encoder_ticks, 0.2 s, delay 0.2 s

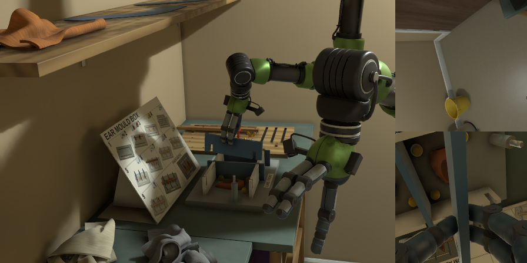R joints 4 -3 104 -30 -109 -54, 465 -294 175, 30 0 -95, 66 72 21, 3, tips 0 -10 144, 12 10 146, -12 10 146. L joints 25 29 82 0 -105 0, 683 497 325, 66 30 -69, -63 -29 -72, 126, tips 0 75 145, 12 -74 147, -12 -74 147. Torso joints 809. Base. Camera 1018 1059 690, -30 -90 -31, -94 33 -5
2090,2017,3229,1708,807,1439,3,0,-10,144,12,10,146,-12,10,146,2328,2379,2984,2048,854,2051,126,0,75,145,12,-74,147,-12,-74,147,809,0,0,2048

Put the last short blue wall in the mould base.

2008,2091,3084,1720,864,1432,0,0,14,131,12,-10,136,-12,-10,136,2329,2378,2986,2048,853,2050,126,0,75,145,12,-74,147,-12,-74,147,809,0,0,2048
